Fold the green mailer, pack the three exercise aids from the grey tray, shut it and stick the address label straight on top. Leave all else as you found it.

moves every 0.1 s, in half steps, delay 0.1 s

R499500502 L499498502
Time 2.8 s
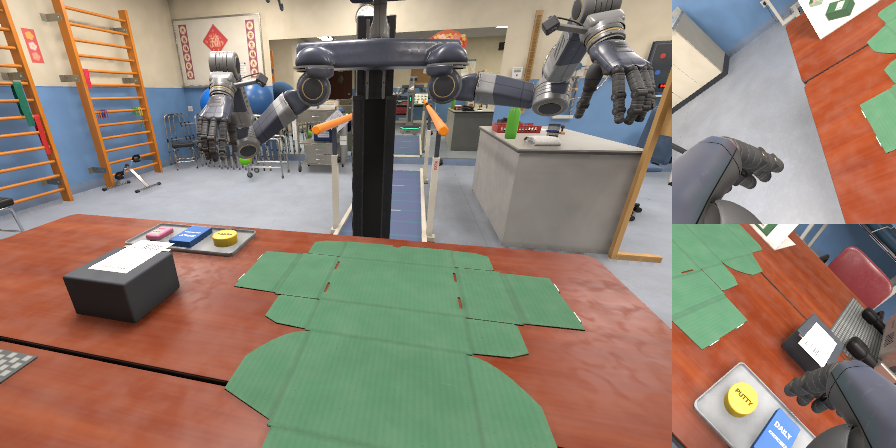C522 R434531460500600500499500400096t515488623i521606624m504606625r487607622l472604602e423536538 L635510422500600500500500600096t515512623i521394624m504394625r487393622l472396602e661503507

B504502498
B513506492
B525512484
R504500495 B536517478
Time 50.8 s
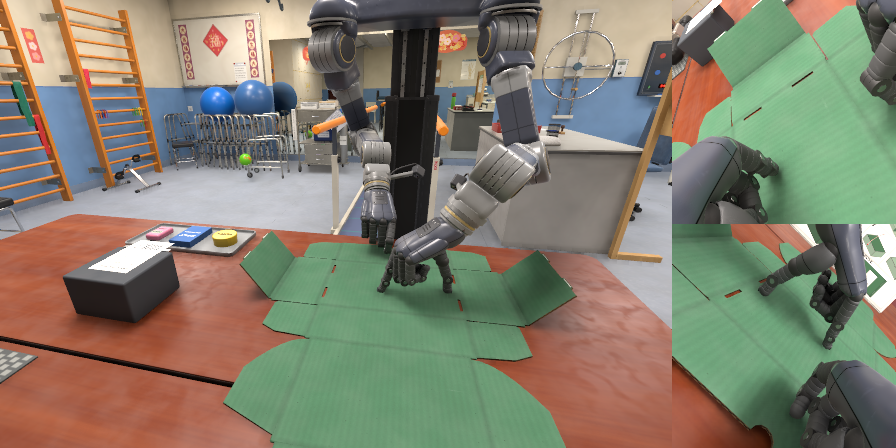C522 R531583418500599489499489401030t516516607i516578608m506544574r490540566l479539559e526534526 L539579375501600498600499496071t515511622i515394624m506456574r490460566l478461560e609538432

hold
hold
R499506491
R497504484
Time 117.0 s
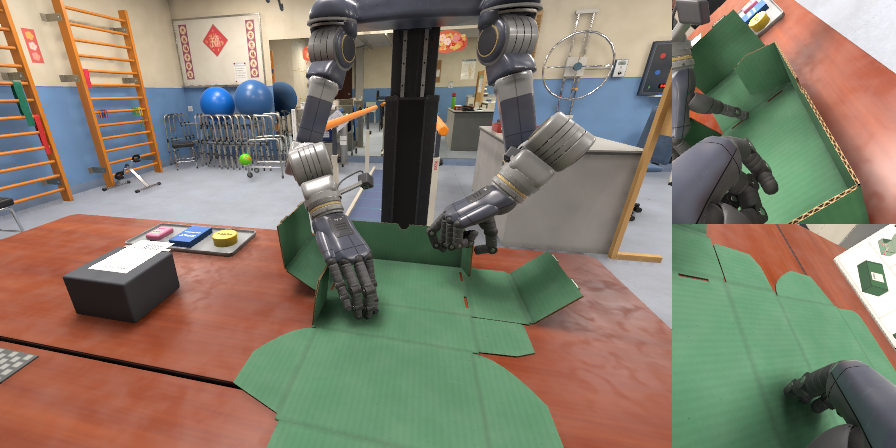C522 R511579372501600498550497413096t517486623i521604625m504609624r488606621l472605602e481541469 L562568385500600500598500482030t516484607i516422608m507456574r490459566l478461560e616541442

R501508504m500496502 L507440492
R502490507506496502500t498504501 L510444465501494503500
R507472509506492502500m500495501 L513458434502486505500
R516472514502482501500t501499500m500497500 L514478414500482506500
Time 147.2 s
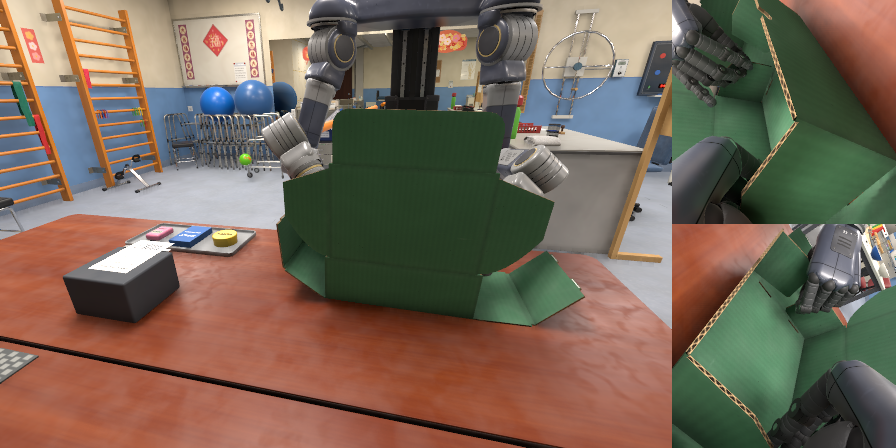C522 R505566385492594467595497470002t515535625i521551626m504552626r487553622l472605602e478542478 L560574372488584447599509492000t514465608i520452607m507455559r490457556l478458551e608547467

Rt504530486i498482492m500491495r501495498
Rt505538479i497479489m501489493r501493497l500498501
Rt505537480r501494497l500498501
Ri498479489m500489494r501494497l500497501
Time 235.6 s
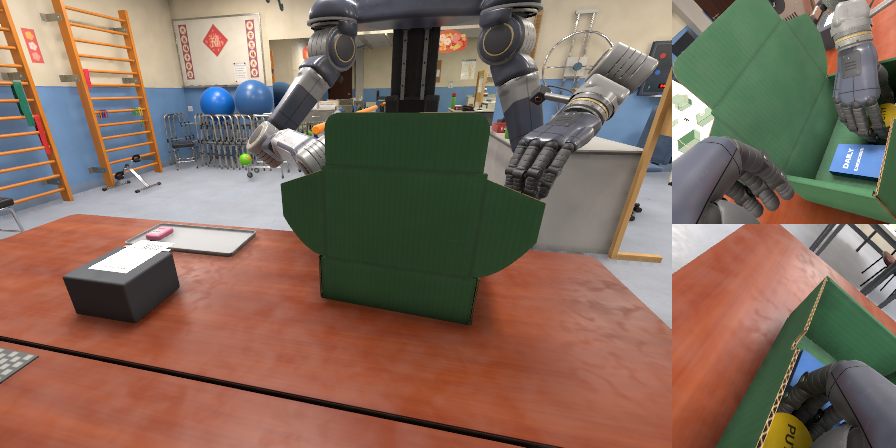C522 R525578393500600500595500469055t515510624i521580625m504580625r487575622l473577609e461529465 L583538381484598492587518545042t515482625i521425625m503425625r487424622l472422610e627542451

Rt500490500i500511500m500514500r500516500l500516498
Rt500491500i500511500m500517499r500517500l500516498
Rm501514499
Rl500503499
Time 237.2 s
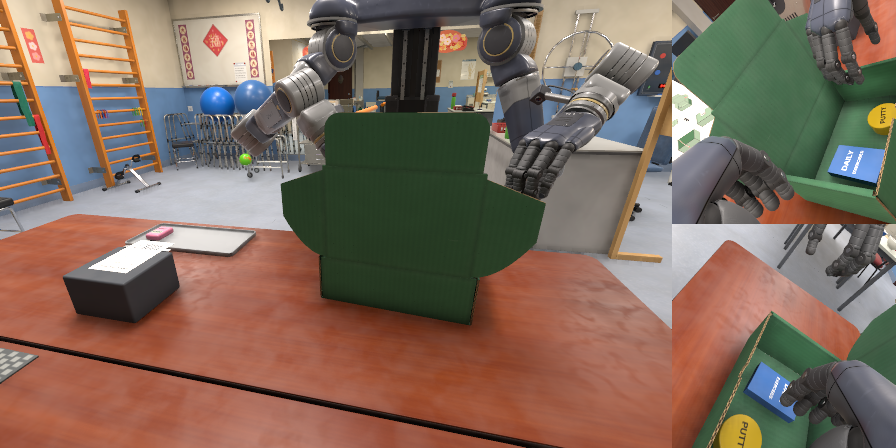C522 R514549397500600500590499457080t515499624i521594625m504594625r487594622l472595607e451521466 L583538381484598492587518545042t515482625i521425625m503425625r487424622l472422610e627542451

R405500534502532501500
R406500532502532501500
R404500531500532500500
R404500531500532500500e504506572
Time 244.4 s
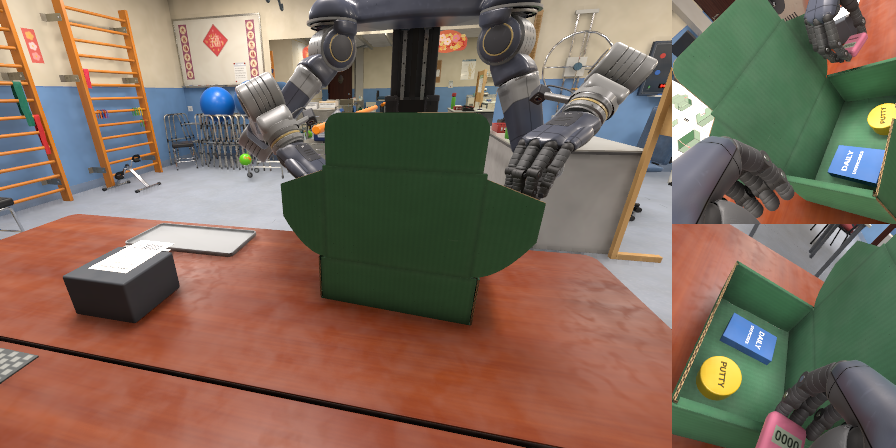C522 R500551390500600501585500447054t514512625i522580625m505581626r487577621l472576609e454526472 L583538381484598492587518545042t515482625i521425625m503425625r487424622l472422610e627542451

R592500463498470499500e520470420
R580500467498474499500e526474428
R562498475500478500500
R534498487500488500500
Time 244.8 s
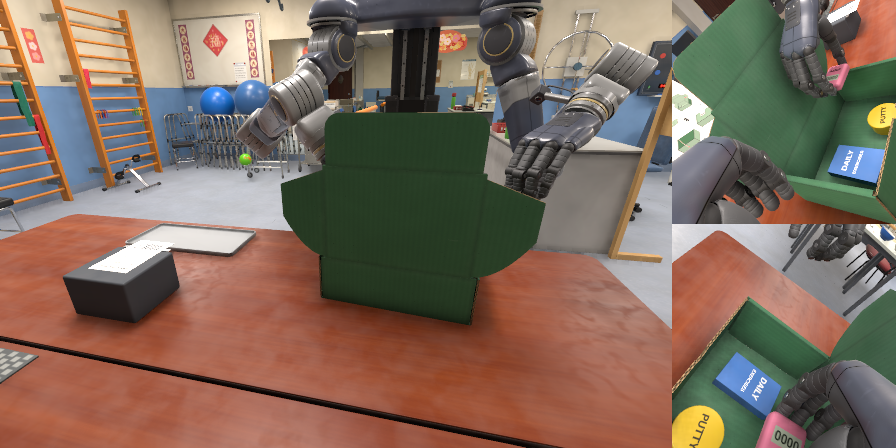C522 R519551381500600500594500466054t515512625i521580626m504581625r487577621l472576609e458520454 L583538381484598492587518545042t515482625i521425625m503425625r487424622l472422610e627542451

hold
R499498502
hold
R499504502498500499500
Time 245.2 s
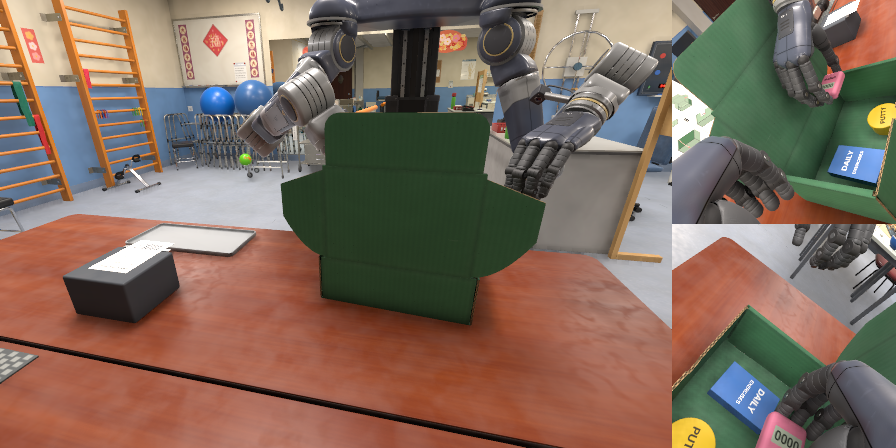C522 R522551380500600501595500469054t515512625i521580626m504581625r487577621l472576609e460519450 L583538381484598492587518545042t515482625i521425625m503425625r487424622l472422610e627542451

R499528502
R499554504
R499568504
R499572502
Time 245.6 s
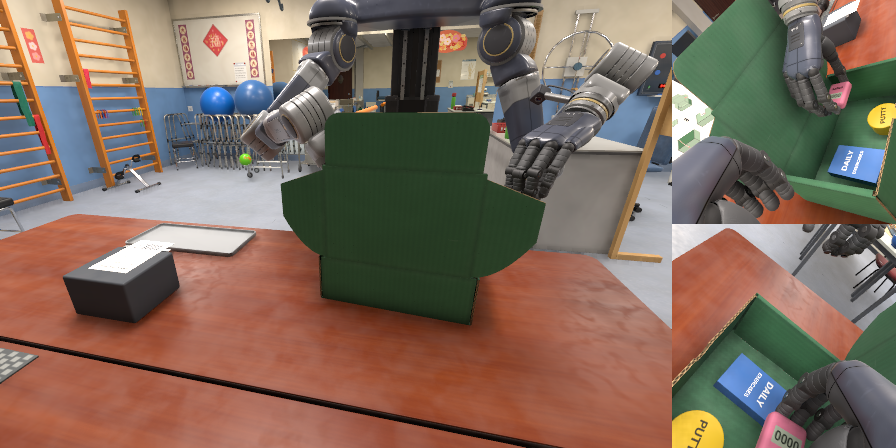C522 R521560380500600500595500469054t515512625i521580626m504581625r487577621l472576609e461521452 L583538381484598492587518545042t515482625i521425625m503425625r487424622l472422610e627542451

R501566503
R501558503
R499546502e507506505
R499534502
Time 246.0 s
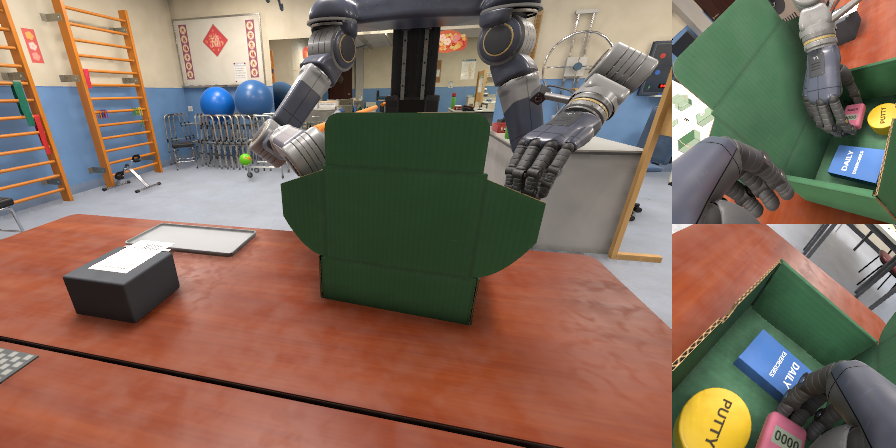C522 R522574380500600500595500469054t515512625i521580626m504581625r487577621l472576609e465526455 L583538381484598492587518545042t515482625i521425625m503425625r487424622l472422610e627542451

R499518502
hold
hold
Rt501509499i499494499m500496499 L486480493506492502500t500501500i500498500m501498500r500498500l500499500
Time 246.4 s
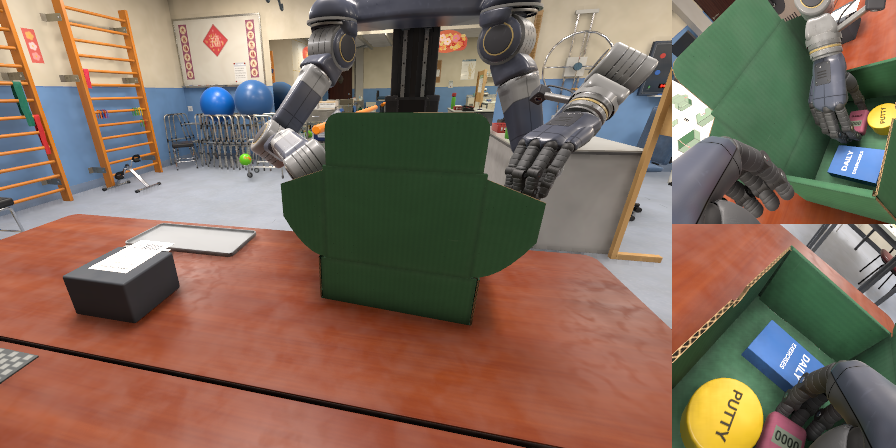C522 R521578380500600500595500469054t515512625i521580626m504581625r487577621l472576609e466527456 L583538381484598492587518545042t515482625i521425625m503425625r487424622l472422610e626542451

Rt500503500i500498500m500499500 L472458484511482506500
Rt500499500i500501500m500501500r500501500l500501500 L461442478514476507500i500499500r500499500
R499494502t500498500i500503500m500502500r500503500l500503500 L456434476516472510500
R499468502t500497500i500504500m500504500r500504500l500504500 L452432474517468511500
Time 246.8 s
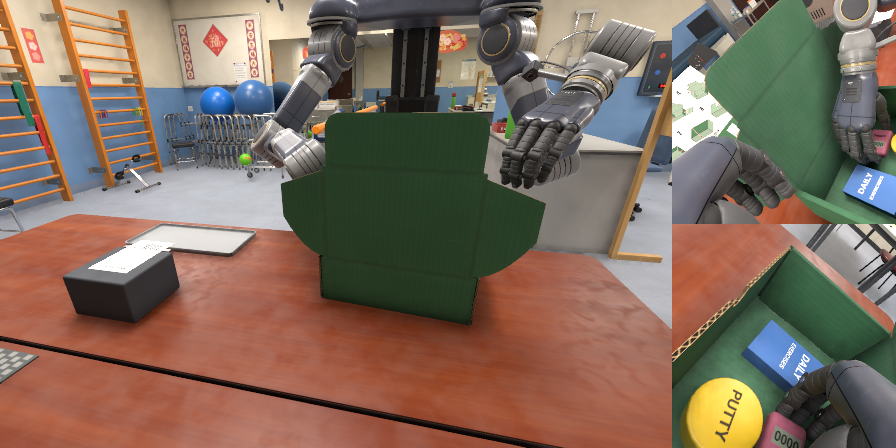C522 R522577380500600500595500469057t515510625i521581626m504582625r487577621l472576609e466527456 L576528377481598498579516559045t515483625i521423625m504423625r487423621l472421610e629538443

R499438502t500496500i500504500m500504500r500505500l500505500 L452432474517468511500
R499416502t500492500i500509500m500509500r500513500l500514499 L452430474517470511500
R499404502501502498500t500494500m500507500l501512499 L454432475517470511500e493448425
R492402504504508495500l501506499e476470483 L454432473516468510500
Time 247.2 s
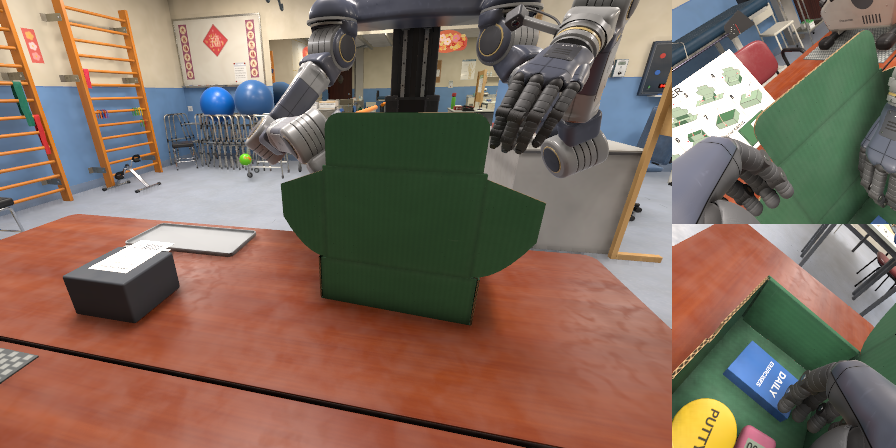C522 R521563380500600500595500469071t515504625i521589626m504589625r487588621l472589609e463524454 L565513371473596506562512578045t515483625i521423625m504423625r487423621l472421610e629528426

R485408507505514493500l500502500e475474493 L454432473516468510500
R475436510507522487500e481492512 L452432474517468511500
R470464513508530484500l500501500 L447438475517470511500
R468476512510532484500 L430466475512476508500
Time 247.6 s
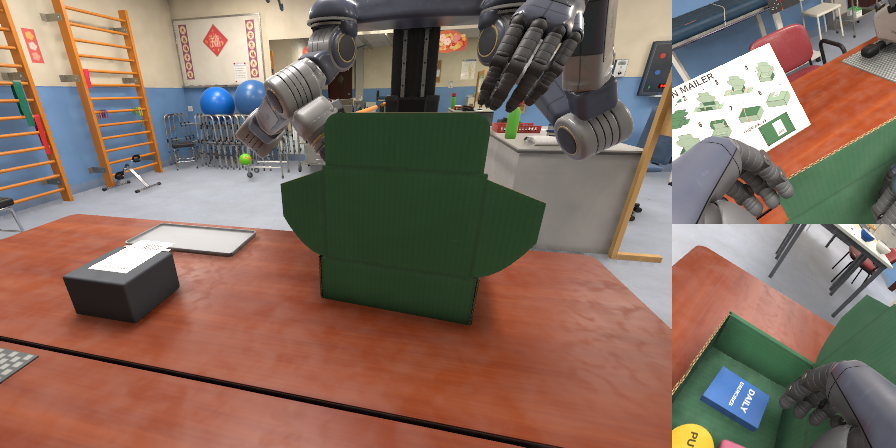C522 R518546381508600503590494456075t515502625i521592626m504592625r487592621l472592608e458520454 L554498365464593511540504591045t515483625i521423625m504423625r487423621l472421610e624516410

R468478512510532484500l500502499 L417496477509484505500
R470480513508532484500 L421516482
R468480512508532484500 L438524489499498502500
R468480512510530484500l500498501 L468518495
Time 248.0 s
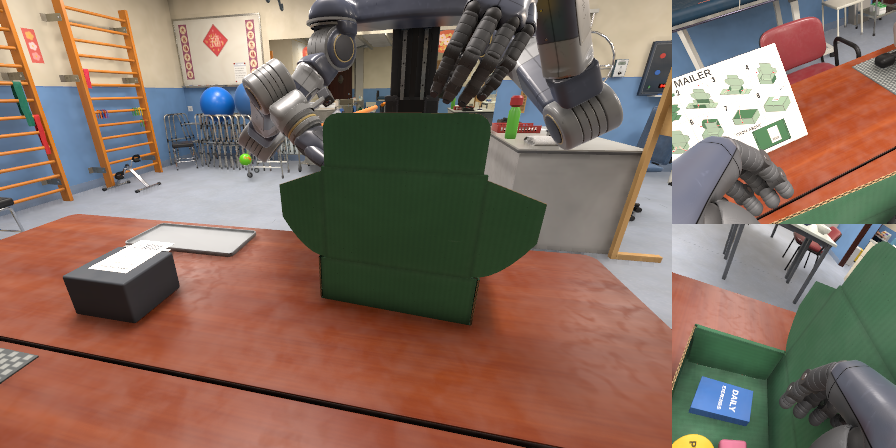C522 R511541384522597506575487435075t515501625i521592626m504592625r487592621l473594607e457524462 L537498360460591513531500595045t515483625i521423625m504423625r487423622l472421610e613509404

R470478513510530484500l500498501
R470478513508532484500l499500500
R471480515508532484500l500501500
R469480515508530484500e499512532 L501498503
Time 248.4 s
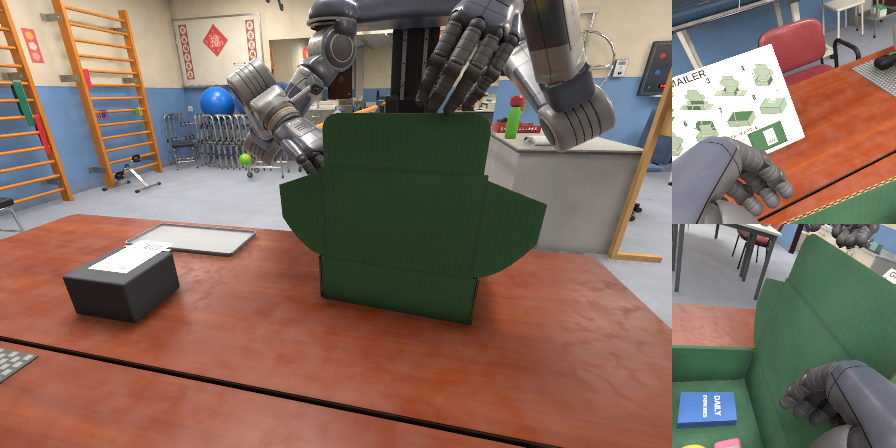C522 R504537387536593505555484418075t515501625i521592626m504592625r487592621l473592608e457529470 L535499360460591513531500595045t515483625i521423625m504423625r487423621l472421610e611510404

R468480512510530484500
R470480513510530484500
R469478515508532484500
R471478515508532484500
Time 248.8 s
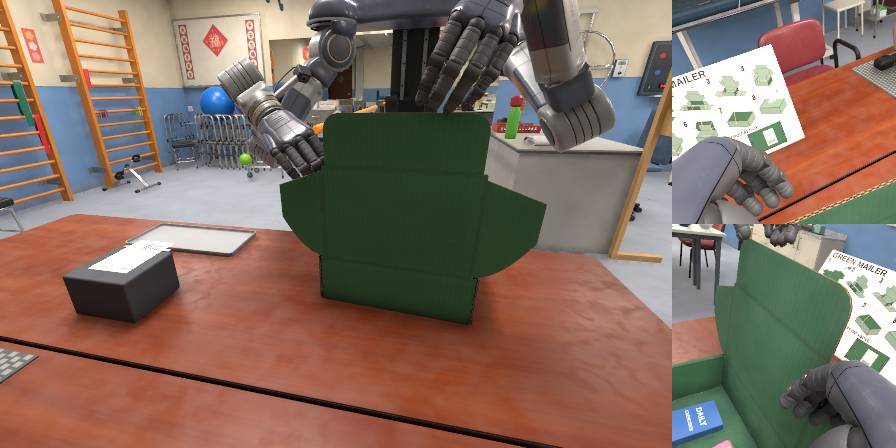C522 R498532389548588501531484406075t515501625i521592626m504592625r488592621l473593608e458532478 L534499360460591513531500595045t515483625i521423625m504423625r487423622l472421610e611510404

R471480515510530484500
R472480513510530484500
R470478513508532484500
R469480515508532484500
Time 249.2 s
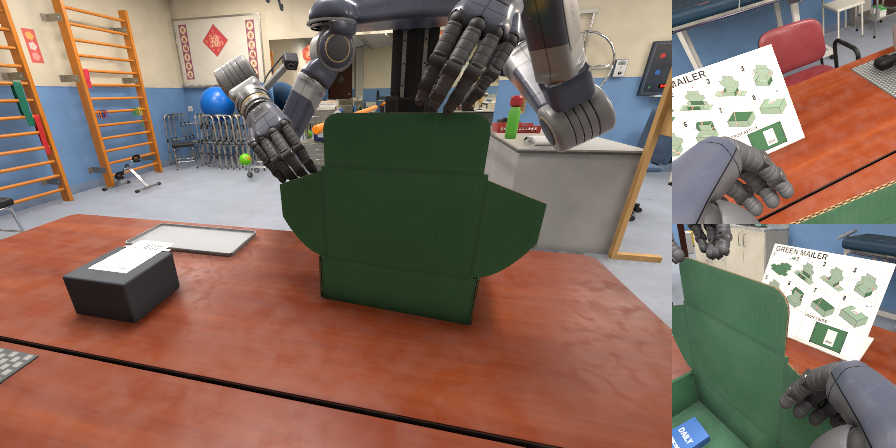C522 R491527392558581493505488401075t515501625i521592626m504592625r487592621l473593608e461535483 L535499360460591513531500595045t515483625i521423625m504423625r487423622l472421610e611510404

R471480515508530484500
R472480513508530484500
R470480506509530486500
R466484477508524488500e478484490
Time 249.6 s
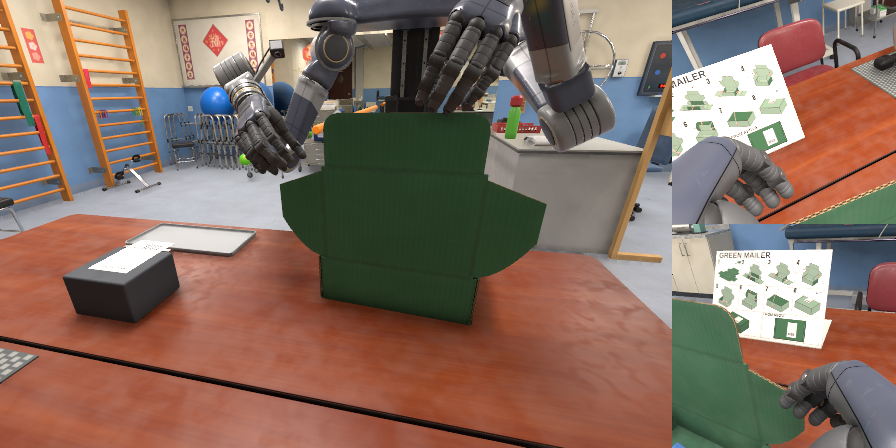C522 R485522394565574483480495402075t515501625i521592626m504592625r487592621l473593608e465537487 L535499360460591513531500595045t515483625i521423625m504423625r487423621l472421610e611510404

R465488445505518491500e461472471
R469492432e462470459
R480496438e471472458
R492498463498502499500e485484476
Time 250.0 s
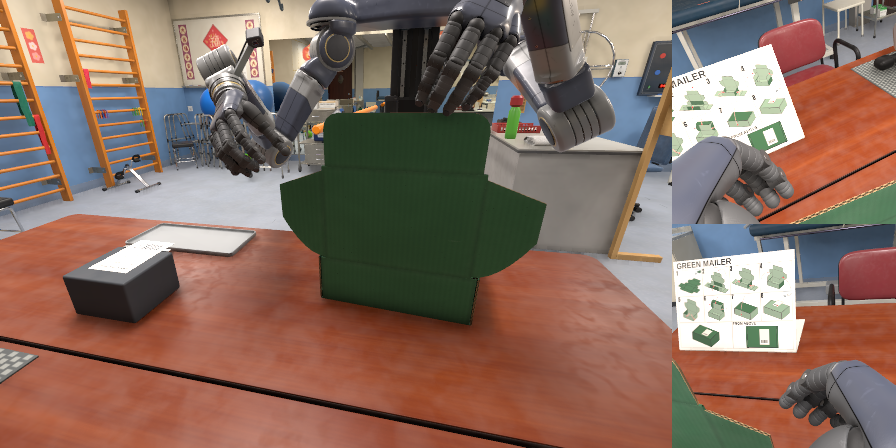C522 R477520382567571479470500405075t515501625i521592626m504592625r487592621l473593608e458533482 L534499360460591513531500595045t515483625i521423625m504423625r487423621l472421610e611510404

R499498491
hold
L501498503
hold
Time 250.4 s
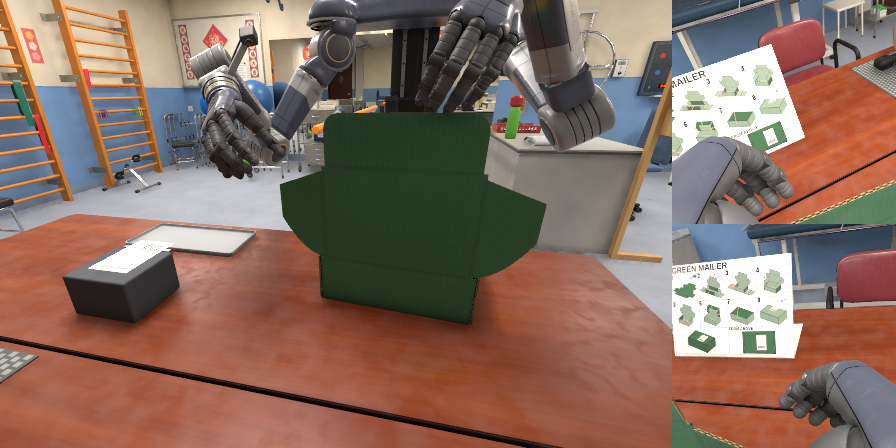C522 R476520379567570477469500405075t515502625i521592626m504592625r487592621l473593608e456531479 L535499360460591513531500595045t515483625i521423625m504423625r487423621l472421610e611510404

hold
hold
R504500501
hold
hold
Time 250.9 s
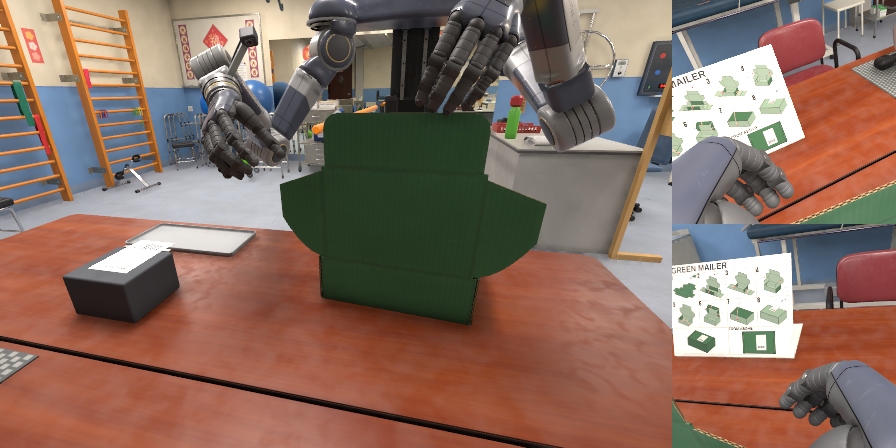C522 R476520379567570477469499405075t515502625i521592626m504592625r487592621l473593608e457531479 L534499360460591513531500595045t515483625i521423625m504423625r487423621l472421610e611510404

hold
L496512505t500494500i500505500m500505500r500505500l500504500
L490526505
L487530506t500495500i500505500m500505500r500505500
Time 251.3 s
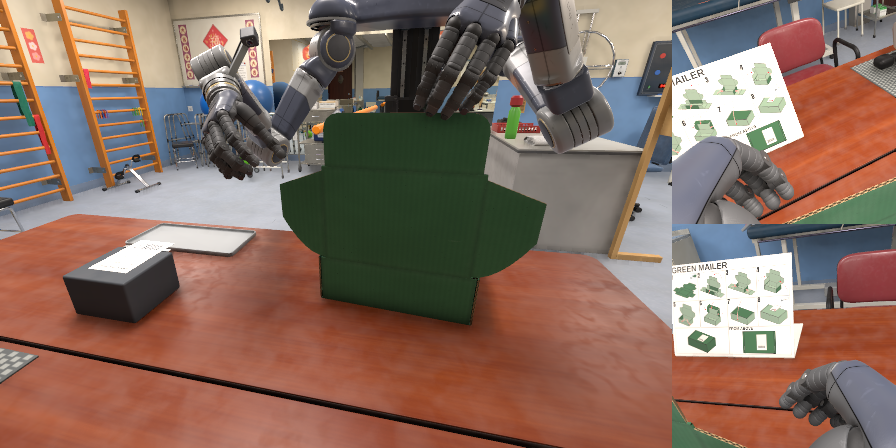C522 R477520379567570477469500405075t515502625i521592626m504592625r487592621l473593608e457531479 L534501360460591513531500595039t515480625i521426625m504426625r487425622l472423610e611511404

L487528506t500495500i500505500m500505500r500505500l500504500
L487528506t500495500i500505500m500505500r500505500l500504500e501512509
L489526507t500495500i500505500m500505500r500505500l500505500
L496516505t500495500i500505500m499505500r500505500l500505500
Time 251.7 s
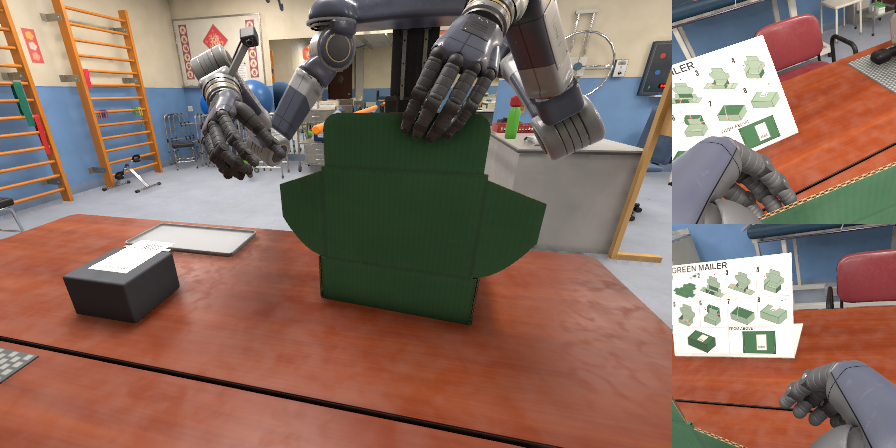C522 R476520379567570477469499405075t515502625i521592626m504592625r487592621l473593608e457531479 L530508361460591513531500595026t515474625i521432625m505432625r487432622l472428610e610515407

Lt500495500i500505500m499505500r500505500l500505500
Lt500495500i500505500m500505500r500505500l500506500
Lt499495500i500505500m500505500r500505500l500506500
Lt499495500i500506500m500505500r500505500l500506500
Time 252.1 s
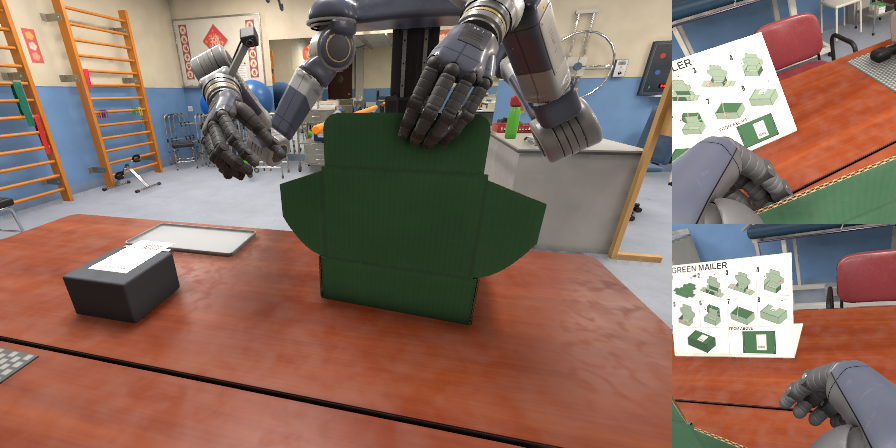C522 R477520379567570477469499405075t515502625i521592626m504592625r487592621l473593608e457531479 L530509361460591513531500595014t516468625i521439626m504439625r487438622l472435610e610516408

Lt500495500i500506500m500505500r500505500l500506500
Lt500494500i500506500m500505500r500505500l500506500
Lt500494500i500506500m500505500r500505500l500506500
Lt500494500m500505500r500505500l500505500
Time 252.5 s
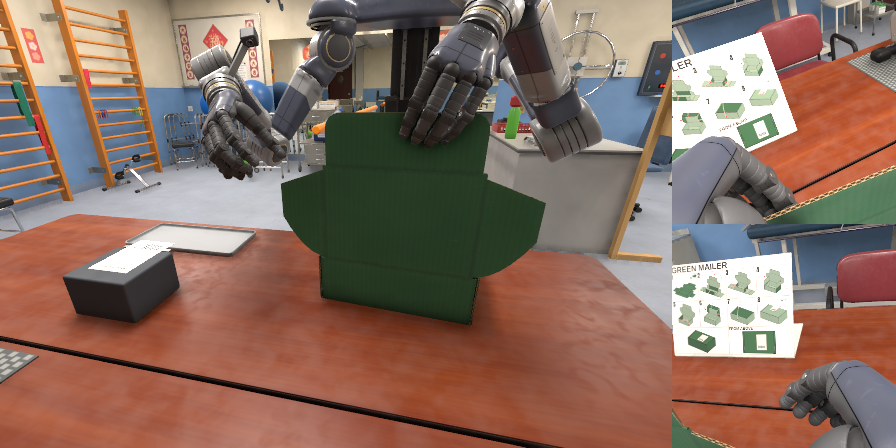C522 R477520379567570477469500405075t515502625i521592626m504592625r487592621l473593608e457531479 L530509361460591513531500595002t515462625i521445626m504445626r487445622l472443610e610516408

Lt501492497i500505498m500502499r500506500l500505499
Lt502483493i499508496m501503498r500503499
Lt503477489i499511495m501504497r501504498l500502500
Li499510495r501504498l501501500
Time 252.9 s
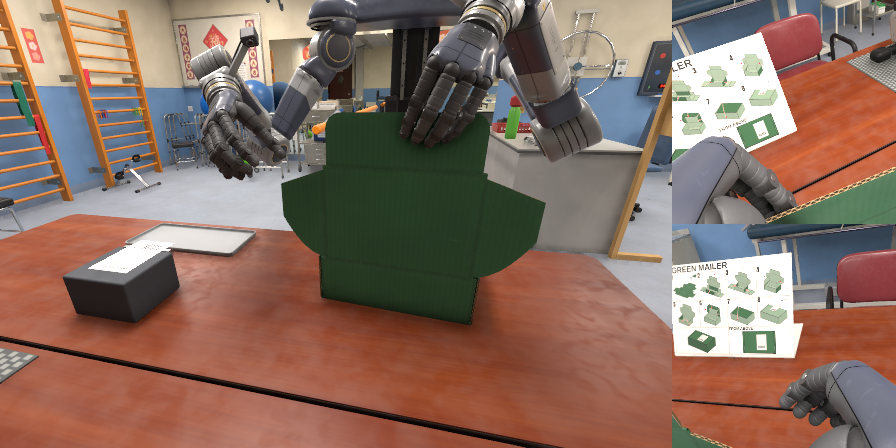C522 R477520379567570477469500405075t515502625i521592626m504592625r487592621l473593608e457531479 L530509361460591513531500595000t515461625i521448625m504447625r487447622l472448609e610516408

Lt502477490i499512495m500506497
Lr501503499l501502499
R501498503
Lm500505498l500501500
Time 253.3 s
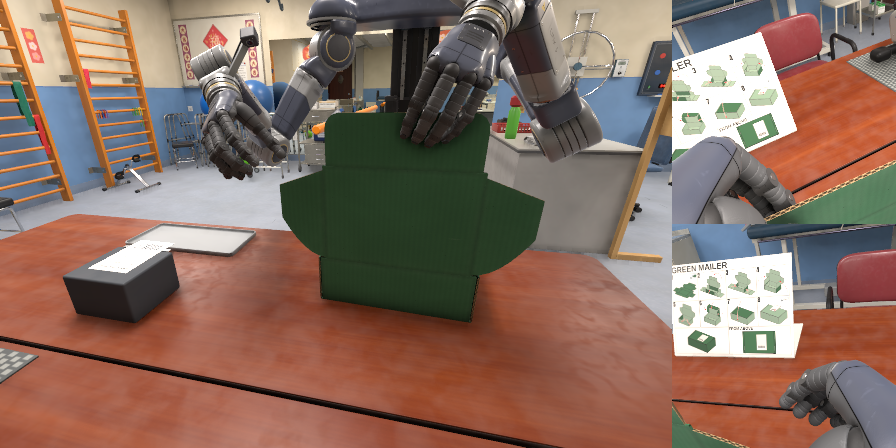C522 R477520379567570477469500405075t515502625i521592626m504592625r487592621l473593608e457531479 L530509361460591513531500595000t515460624i521447626m504447625r488448622l473449609e610516408

L501496503
hold
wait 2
Rt500508500i500493500m500492500r500491500l500488501 L504498508490498503500
Rt500511500i500489500m500488500r500487500l500484501 L505500515478498507500
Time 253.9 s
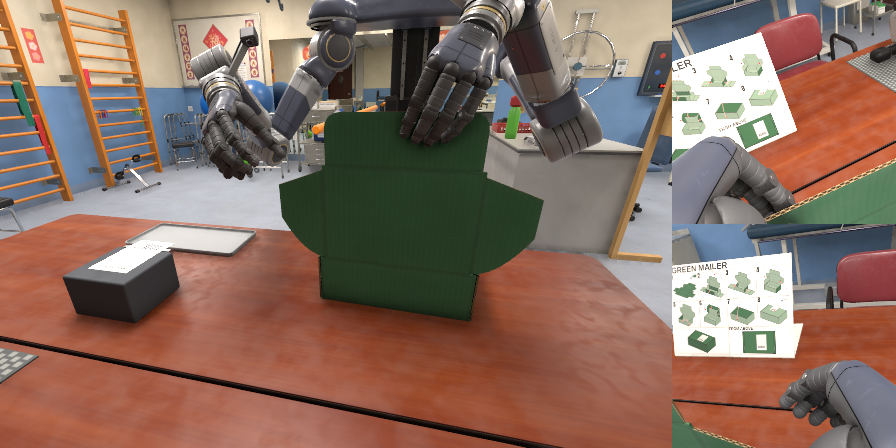C522 R476520379567570477469499405075t515502625i521592626m504592625r487592621l473593608e457531479 L530509361460591513531500595000t515460624i521447626m504447625r488448622l472449609e610516408

Rt500511500i500490500m500488500r500487500 L507504522471500509500
Rt500510500i500489500r500495500 L508506526467500509500
Rt500508500i500495500m500495500r500495500 L508508526464500511500
Rt500503500i500495500m500496500 L508512526464500511500
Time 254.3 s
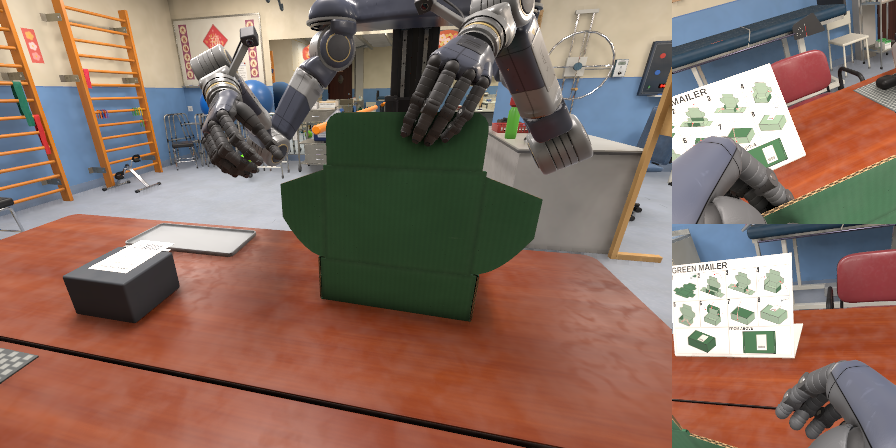C522 R477520379567570477469499405050t515514625i521579626m504579625r487578621l473578609e457531479 L531510364454588494530522593000t515459624i521446626m504447625r488449622l472449609e614525416

Rt500499500m500499500 L508518524466500511500t502479491i499515494l501502499
Rt500504499i500496499m500498499 L506522524466500511500
Rt500502500i500500499m500499500 L507528522465500509500
Ri500501500 L506534519467500509500
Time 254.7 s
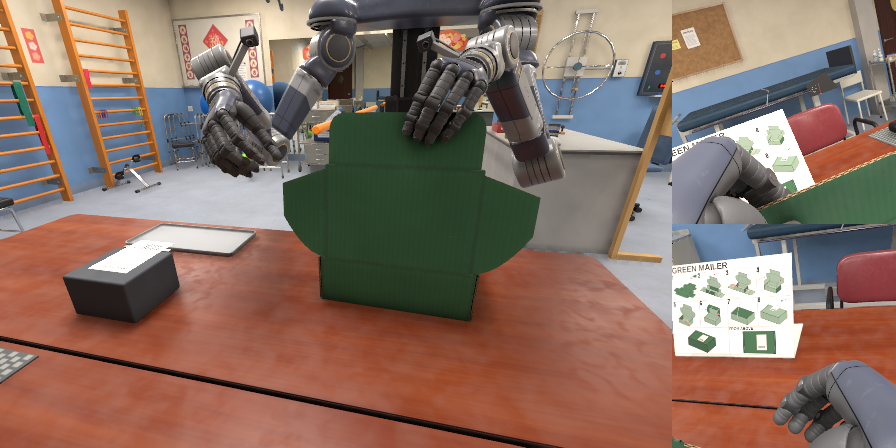C522 R477520379567570477469499405042t515518624i521573625m504575625r488575621l473577609e457531479 L532511369446578470526550583000t516458624i520445626m504447625r488449622l473449609e616538435

L503538514467500509500t500481492i499517493r500503499l500501500
L503542510467500509500t501481492i499516494m501506497
L501544504474498508500
L497542501478498507500
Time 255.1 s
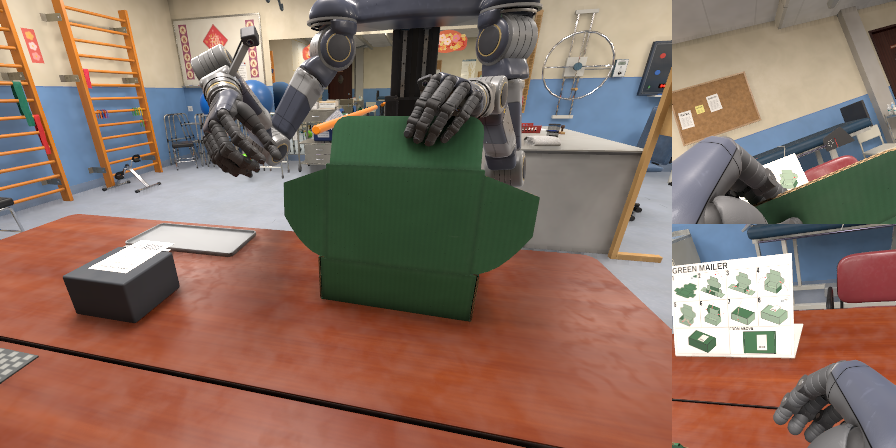C522 R477520380567570477469499405040t515519625i521574625m504575625r488575621l473577609e457531479 L533513373439562451522573565000t517456623i519444627m504446626r488448622l472448610e612546463

L498542499481500506500
L499540497485500505500
L499536497490498505500
L499532497492498504500
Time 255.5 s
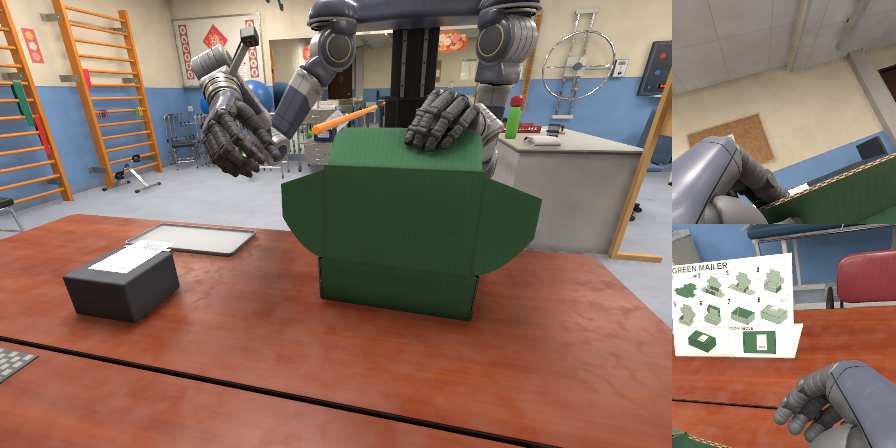C522 R476520379567570477469499405040t515519625i521574625m504575625r488575621l473577609e457531479 L534516374436548440517585550000t517456623i519444627m504445626r487446623l472447610e603546479

L499530497492500504500i501514495
L498528499492500504500
L498528499492500506500
L498530499489500507500
